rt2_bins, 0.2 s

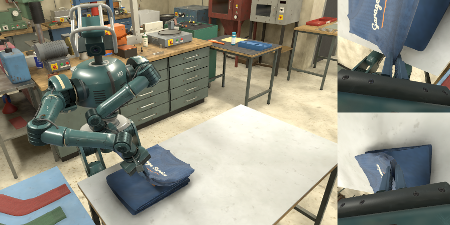R 516 -78 980, 1 36 -93, 3 -93 -36, 8. L 264 -87 978, 0 35 -94, 3 -94 -35, 7. Base. Camera 1263 -490 1724, -71 52 -48, 61 79 -4

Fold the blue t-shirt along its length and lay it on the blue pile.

0 129 119 116 127 129 128 239 128 120 117 128 128 128 241 128 128 128
